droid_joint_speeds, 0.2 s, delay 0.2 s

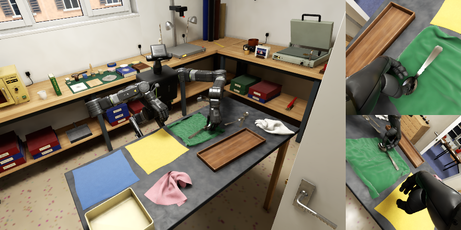R joints 123 68 -84 138 87 -79 53, 385 -196 116, 0 0 -100, 94 33 0, 21, tips 15 29 124, 21 64 125, 4 65 125, -12 65 121, -28 66 110. L joints 107 22 -90 77 94 -76 37, 563 29 34, -39 -1 -92, -85 39 36, 20, tips 15 -29 124, 24 -64 125, 6 -64 126, -10 -40 66, -22 -39 60. Torso joints 176. Base. Camera 1319 -738 823, -70 46 -54, 59 80 -8

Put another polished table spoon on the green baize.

[0.00, 0.00, 0.00, 0.00, 0.00, 0.00, 0.00, 0.79, 0.000, 0.000, 0.000, 0.000, 0.000, 0.000, 0.000, 0.000, 0.000, 0.000, 0.000, 0.000, 0.000, 0.000, 0.000, 0.04, 0.02, 0.02, 0.06, -0.05, 0.01, 0.00, 0.80, 0.000, 0.000, 0.000, 0.000, 0.000, 0.000, 0.000, 0.000, 0.000, 0.000, 0.000, 0.000, 0.000, 0.000, 0.000, 0.000, 0.000, 0.000, 0.00]
